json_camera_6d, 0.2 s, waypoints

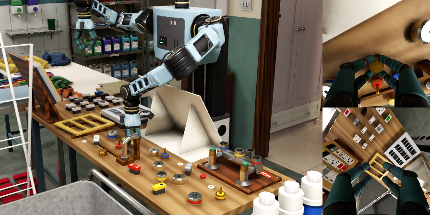R -361 -294 1997, 1 95 31, 99 4 -15, 27, tips 19 -22 131, 19 22 131, -19 22 131, -19 -22 131. L -118 146 1716, 1 95 31, 19 30 -93, 7, tips 19 12 129, 19 -11 129, -19 -12 130, -19 12 129. Base. Camera 684, -1 -95 -31
{"right": {"position": [-0.361, -0.294, 1.997], "rotation": [0.158, -0.305, 0.939, 0.987, 0.037, -0.154], "gripper": 0.027, "thumb": [0.019, -0.022, 0.131], "index": [0.019, 0.022, 0.131], "middle": [-0.019, 0.022, 0.131], "ring": [-0.019, -0.022, 0.131]}, "left": {"position": [-0.118, 0.146, 1.716], "rotation": [0.982, -0.065, 0.180, 0.191, 0.300, -0.935], "gripper": 0.007, "thumb": [0.019, 0.012, 0.129], "index": [0.019, -0.011, 0.129], "middle": [-0.019, -0.012, 0.130], "ring": [-0.019, 0.012, 0.129]}, "base": [0.000, 0.000, 0.000]}

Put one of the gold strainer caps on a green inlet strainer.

{"right": {"position": [-0.361, -0.294, 1.997], "rotation": [0.158, -0.306, 0.939, 0.987, 0.037, -0.154], "gripper": 0.027, "thumb": [0.019, -0.022, 0.131], "index": [0.019, 0.022, 0.131], "middle": [-0.019, 0.022, 0.131], "ring": [-0.019, -0.022, 0.131]}, "left": {"position": [-0.118, 0.144, 1.715], "rotation": [0.982, -0.065, 0.180, 0.191, 0.300, -0.935], "gripper": 0.000, "thumb": [0.019, 0.001, 0.125], "index": [0.019, 0.006, 0.121], "middle": [-0.019, 0.007, 0.121], "ring": [-0.019, -0.006, 0.121]}, "base": [0.000, 0.000, 0.000]}
